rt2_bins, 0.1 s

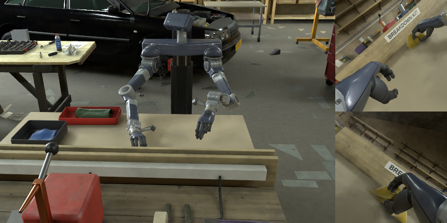R 833 -179 856, 75 21 -63, 61 18 78, 28, tips 15 25 124, 23 69 125, 6 69 125, -10 40 66, -21 39 59. L 699 109 888, 32 -13 -94, -87 34 -34, 30, tips 15 -24 124, 24 -69 125, 6 -69 125, -10 -40 66, -22 -39 60. Base. Camera 2216 21 1744, -90 -5 -43, -5 100 -1

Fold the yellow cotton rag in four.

0 130 128 128 129 127 128 180 128 128 128 128 128 128 128 128 128 128 128 128 128 128 128 128 128 128 128 128 128 176 128 128 128 128 128 128 128 128 128 128 128 128 128 128 128 128 128 128
